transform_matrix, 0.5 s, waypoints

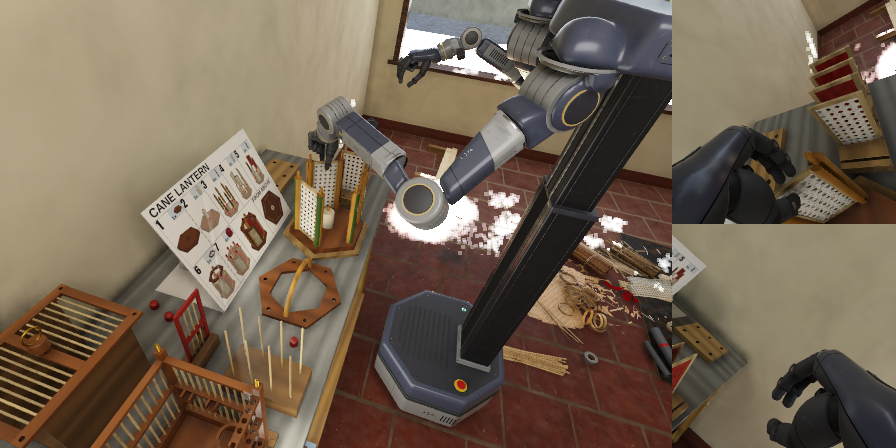R 417 -351 337, 35 7 -93, 91 19 36, 19, tips 15 30 124, 24 64 126, 7 64 125, -10 40 66, -22 39 59. L 561 70 198, 3 -4 -100, -47 88 -5, 17, tips 15 -31 124, 24 -63 125, 6 -63 126, -10 -41 63, -21 -39 57. Base. Camera 307 938 735, 17 -74 -65, -95 -30 9
right matrix: -0.206 0.913 0.351 0.417 0.979 0.195 0.066 -0.351 -0.008 0.357 -0.934 0.337; gripper: 0.019; thumb: 0.015 0.030 0.124; index: 0.024 0.064 0.126; middle: 0.007 0.064 0.125; ring: -0.010 0.040 0.066; little: -0.022 0.039 0.059
left matrix: -0.882 -0.470 0.035 0.561 -0.471 0.881 -0.041 0.070 -0.011 -0.052 -0.999 0.198; gripper: 0.017; thumb: 0.015 -0.031 0.124; index: 0.024 -0.063 0.125; middle: 0.006 -0.063 0.126; ring: -0.010 -0.041 0.063; little: -0.021 -0.039 0.057
base: 0.000 0.000 0.000

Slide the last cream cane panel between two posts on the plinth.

right index: 0.024 0.064 0.125; ring: -0.010 0.040 0.065; little: -0.021 0.039 0.059
left matrix: -0.920 -0.392 0.029 0.549 -0.393 0.919 -0.036 0.044 -0.012 -0.045 -0.999 0.250; gripper: 0.014; thumb: 0.015 -0.033 0.123; index: 0.024 -0.062 0.125; middle: 0.006 -0.061 0.125; ring: -0.010 -0.041 0.066; little: -0.021 -0.039 0.059
